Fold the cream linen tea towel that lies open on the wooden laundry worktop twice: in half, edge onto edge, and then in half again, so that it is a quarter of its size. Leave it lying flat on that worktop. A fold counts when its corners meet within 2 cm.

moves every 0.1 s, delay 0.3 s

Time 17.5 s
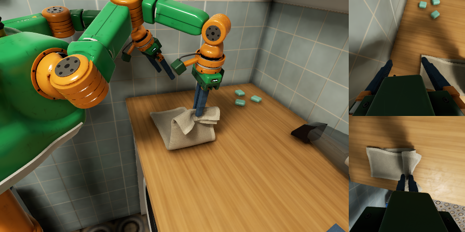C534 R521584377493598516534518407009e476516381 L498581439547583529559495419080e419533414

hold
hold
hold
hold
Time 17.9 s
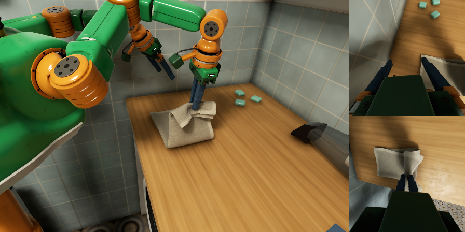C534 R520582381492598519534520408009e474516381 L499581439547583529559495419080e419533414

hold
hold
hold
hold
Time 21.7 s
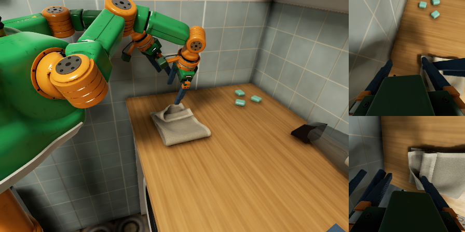C534 R505589417476589539530545416080e470523385 L498581439547583529559495419080e419533414

R504493488
hold
hold
hold
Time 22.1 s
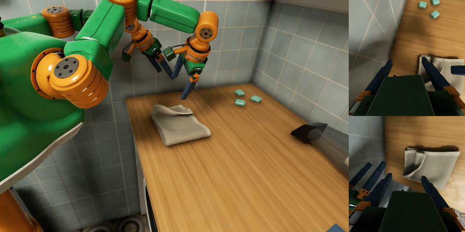C534 R510579407477588542532548418080e472515381 L499581439547583529559495419080e419533414

hold
hold
hold
hold
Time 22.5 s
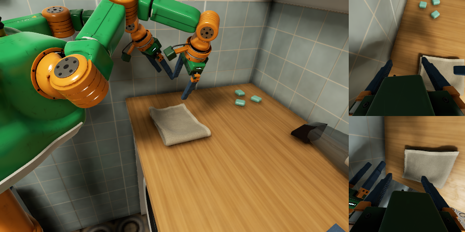C534 R510579407476588542532547418080e473515381 L498581439547583529559495419080e419533414

hold
hold
hold
hold
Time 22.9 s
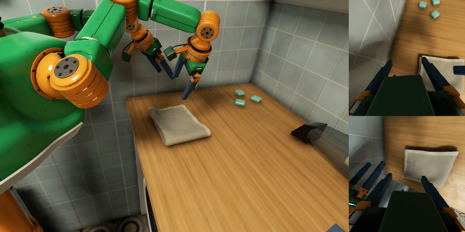C534 R510579407476588542532547418080e473515381 L499581439547583529559495419080e419533414

hold
hold
hold
hold
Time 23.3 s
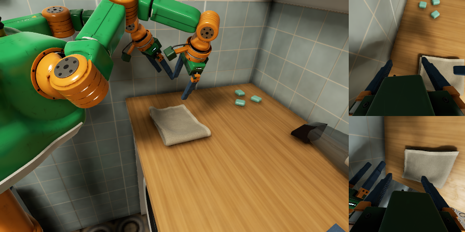C534 R510579407476588542532547418080e473515381 L499581439547583529559495419080e419533414

done
